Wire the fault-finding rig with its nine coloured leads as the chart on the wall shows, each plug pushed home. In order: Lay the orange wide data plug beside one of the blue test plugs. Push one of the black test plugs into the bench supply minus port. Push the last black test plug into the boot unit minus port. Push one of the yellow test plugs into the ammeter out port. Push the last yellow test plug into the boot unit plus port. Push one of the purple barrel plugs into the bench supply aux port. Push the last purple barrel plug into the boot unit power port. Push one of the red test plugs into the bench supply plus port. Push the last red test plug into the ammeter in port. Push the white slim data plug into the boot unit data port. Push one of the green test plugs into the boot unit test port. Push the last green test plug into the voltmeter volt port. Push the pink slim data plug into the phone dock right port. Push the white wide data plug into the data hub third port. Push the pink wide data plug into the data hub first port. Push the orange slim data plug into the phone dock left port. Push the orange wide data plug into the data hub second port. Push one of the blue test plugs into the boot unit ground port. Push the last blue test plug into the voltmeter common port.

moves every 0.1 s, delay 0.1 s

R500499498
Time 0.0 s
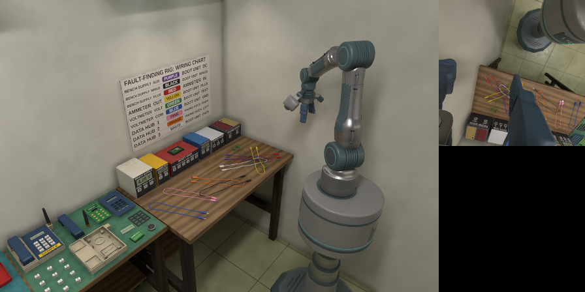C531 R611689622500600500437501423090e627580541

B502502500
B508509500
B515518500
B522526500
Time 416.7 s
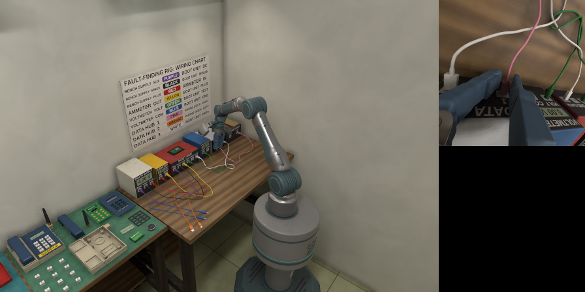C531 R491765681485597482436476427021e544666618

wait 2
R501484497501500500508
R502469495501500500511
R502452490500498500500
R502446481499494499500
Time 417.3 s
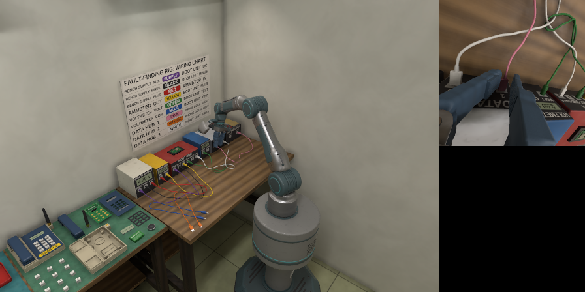C531 R492757680485597482436477427031e546661613

R499458461499489498500
R496477441498483496500
R493491431498476495500
R494495430498470494500
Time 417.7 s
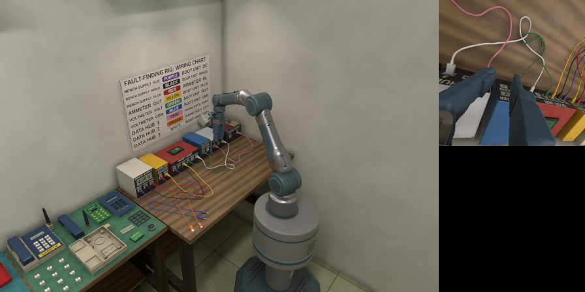C531 R491743665491597479447478418032e548654603

R495497430498464492500
R495498430498460491500
R494499430499459491500
R495499431501459491500
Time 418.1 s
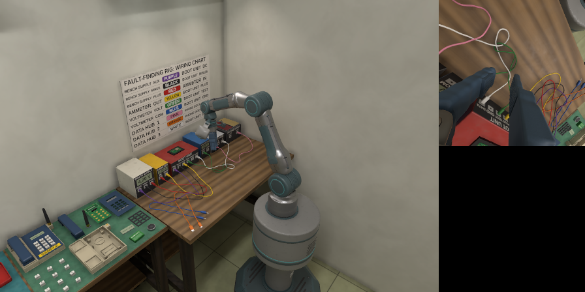C531 R489742637512597479491480402032e545648588

R495498432502458492500
R494498433503458492500
R494499434504459493500
R493500435505459494500
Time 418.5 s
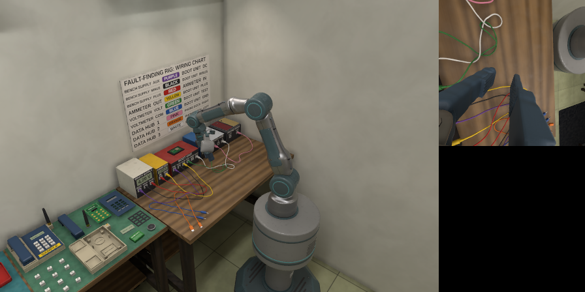C531 R486742605533594501553482417032e544644569

R492499435506459495500
R492500435507459496500
R491500435507459498500
R490500435506459499500
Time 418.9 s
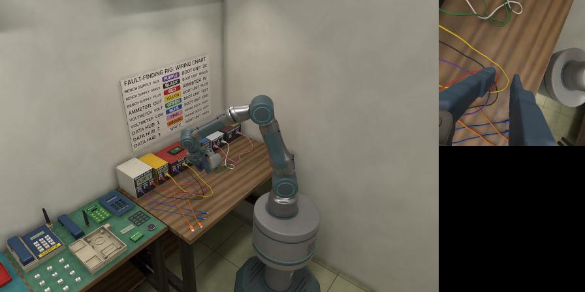C531 R482742577530590532591484461032e547642554

R490500435506460500500
R489501434506461501500
R489501433505466502500
R490504434504472502500
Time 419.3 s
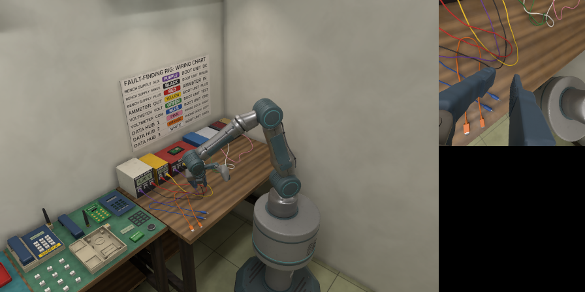C531 R477742549505585552598485516032e551642544

R491519441503479502500
R493534451501485502500
R496545468500492501500
R499547485499497500500
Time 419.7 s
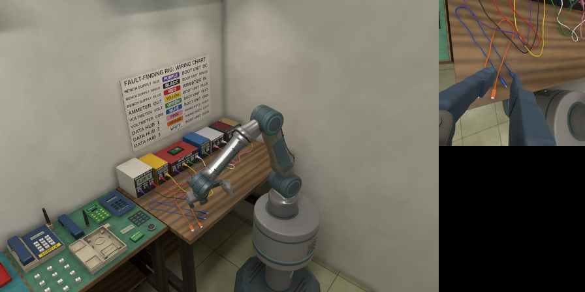C531 R473752526487583555590486542032e544646532

R500538496499499500500
R501523499
R502509500
R501502500
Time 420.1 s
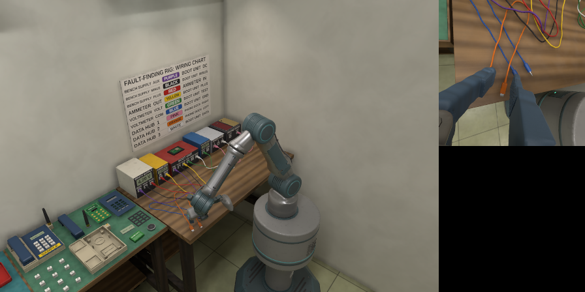C531 R473766524487583555589486543032e539649528

hold
hold
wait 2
R502499501
hold
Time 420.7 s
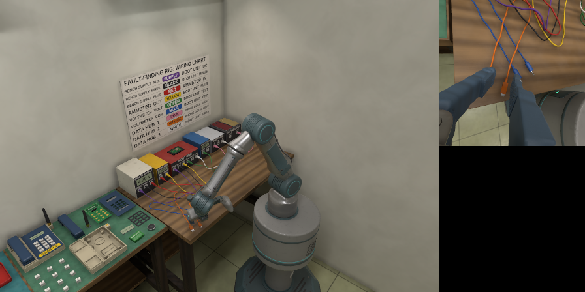C531 R472766524487583554589486544032e539649528

R502498501
hold
hold
hold
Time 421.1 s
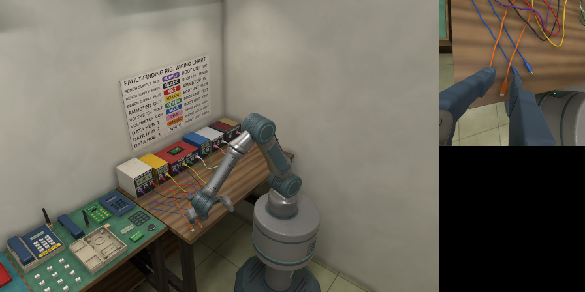C531 R473766524487583554589486544032e539649528

R501499501509498504482
R501499502518496509500
R501502501525495513500
R500504502528494515500
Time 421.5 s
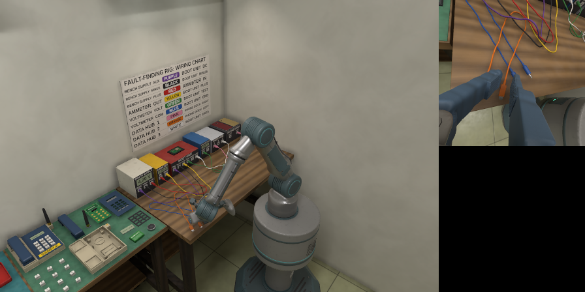C531 R473766524478571567589486544014e538651524

R500508501525494513500
R500510501519495510500
R501509501511498506500
R501508501
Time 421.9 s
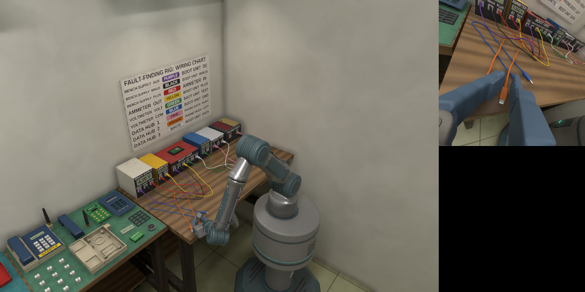C531 R472770525463541583588486546014e532662508

R501506501
R501505501500500499495
R502504500
hold
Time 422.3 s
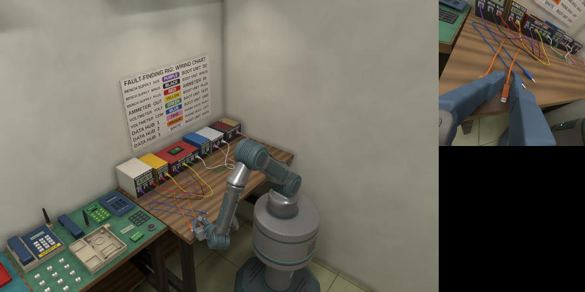C531 R472772525462539584588487546012e529666505

hold
hold
R503504501499500499500
hold
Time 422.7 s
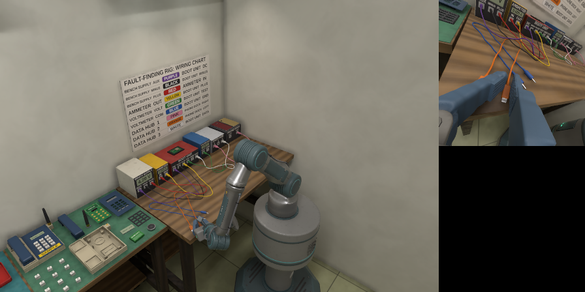C531 R472772525462539584588486546011e529666505

hold
hold
R503499501
R502495500
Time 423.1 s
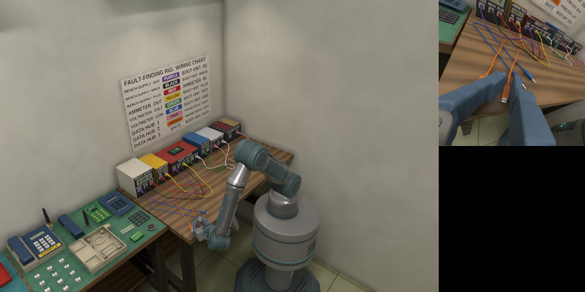C531 R472772525462539584588487546011e529666505

R501490500
R498488498
R492492493499502500500
R485497488500503500500
